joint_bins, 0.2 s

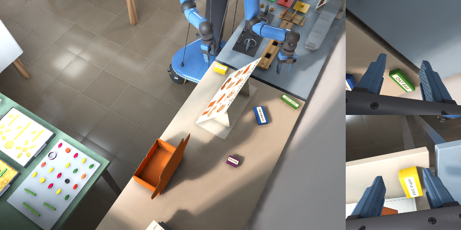R joints -42 24 92 8 -106 -37, 448 157 95, 4 21 -98, -99 13 -1, 62. L joints 57 15 105 9 -104 -23, 374 599 94, 27 14 -95, -49 87 -2, 54. Torso joints 619. Base. Camera 1620 485 1507, -43 -22 -87, -42 91 -2

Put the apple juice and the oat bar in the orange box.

121 142 108 130 131 119 167 122 154 87 112 140 170 147 128 128 128 128
